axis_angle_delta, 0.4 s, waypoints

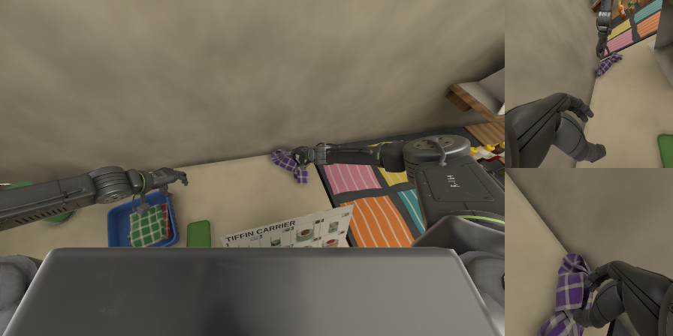R 555 -213 889, 1 0 -100, 91 41 1, 38, tips 13 15 105, 20 66 106, 5 65 105, -8 34 55, -18 33 50. L 348 258 1042, 0 0 -100, -77 64 0, 45, tips 12 -10 105, 20 -68 106, 5 -68 105, -8 -34 55, -18 -32 50. Base. Head 0 60. Camera 121 1 1576, 50 0 -87, 0 -100 0

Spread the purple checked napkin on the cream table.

right position: -5.6 -5.1 -1.4; rotation: -0.01 0.02 1.00 18.6; gripper: 3.7; thumb: 0.0 -0.1 0.0; index: 0.0 -0.2 0.0; middle: 0.0 -0.1 0.0; ring: -0.1 0.0 0.0; little: 0.0 0.0 0.0
left position: 0.0 -0.1 0.0; rotation: 0.98 0.17 0.12 0.1; gripper: 4.5; thumb: 0.0 0.0 0.0; index: 0.0 0.0 0.0; middle: 0.0 0.0 0.0; little: 0.0 0.0 0.0
base: 0.0 0.0 0.0
head: 0.1 0.0
